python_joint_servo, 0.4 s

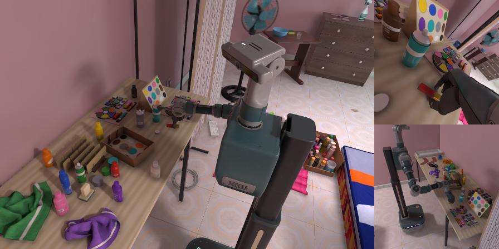R joints 3 56 -12 96 18 -83 86, 455 -488 19, 0 0 -100, 33 -95 0, 14, tips 15 26 124, 15 67 125, 6 44 75, -10 40 66, -22 39 59. Torso joints 700. Base. Camera 56 688 988, 21 -76 -61, -94 -33 9
arm.servo_j([0.055, 0.969, -0.212, 1.684, 0.312, -1.455, 1.508])
arm.gripper.move(0.014)
arm.move_thumb(0.015, 0.026, 0.124)
arm.move_index(0.015, 0.067, 0.125)
arm.move_middle(0.006, 0.044, 0.075)
arm.move_ring(-0.010, 0.040, 0.066)
arm.move_little(-0.022, 0.039, 0.059)
torso.move(0.700)
base.move(0.000, 0.000, 0.000)

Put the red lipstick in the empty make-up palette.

arm.servo_j([0.060, 0.955, -0.221, 1.664, 0.300, -1.441, 1.507])
arm.move_thumb(0.015, 0.027, 0.124)
arm.move_index(0.015, 0.067, 0.126)
arm.move_middle(0.006, 0.044, 0.074)
arm.move_ring(-0.010, 0.041, 0.066)
